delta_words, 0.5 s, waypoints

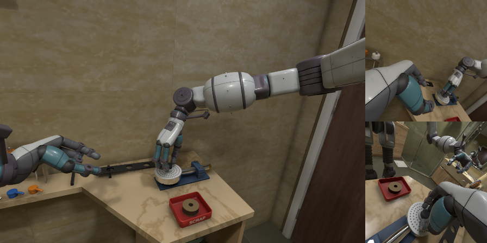R -27 390 621, 0 100 0, -58 0 -81, 32, tips 21 31 153, 33 84 155, 9 84 155. L -218 282 431, 78 50 38, 42 4 -91, 29, tips 22 -24 153, 22 -92 155, 8 -54 93. Base. Camera 476, 2 33 94, 100 -6 0

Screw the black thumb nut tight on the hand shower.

R right 0 cw 2 close 14t500509500i500498500m500491499 L right 0 close 1t501500500i500500500m500500500 B500500500
